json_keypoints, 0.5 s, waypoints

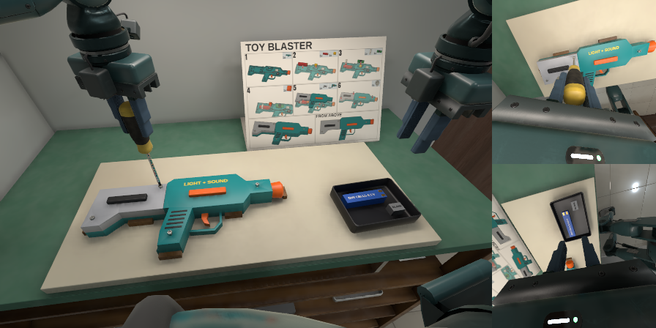R 317 -394 221, 0 0 -100, -98 20 0, 30. L 498 42 224, 0 -1 -100, -60 -80 1, 29. Base. Head -19 43. Camera 107 -27 460, 69 -24 -68, -33 -95 0
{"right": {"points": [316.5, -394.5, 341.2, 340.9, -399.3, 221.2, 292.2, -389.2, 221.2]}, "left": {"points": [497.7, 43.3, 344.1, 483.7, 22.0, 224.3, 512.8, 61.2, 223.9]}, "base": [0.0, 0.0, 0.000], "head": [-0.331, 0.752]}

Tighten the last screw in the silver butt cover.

{"right": {"points": [316.8, -394.5, 341.1, 341.2, -399.3, 221.1, 292.5, -389.1, 221.1]}, "left": {"points": [500.0, 42.7, 341.0, 489.9, 43.1, 221.0, 510.1, 40.5, 221.0]}, "base": [-0.1, 0.1, 0.000]}
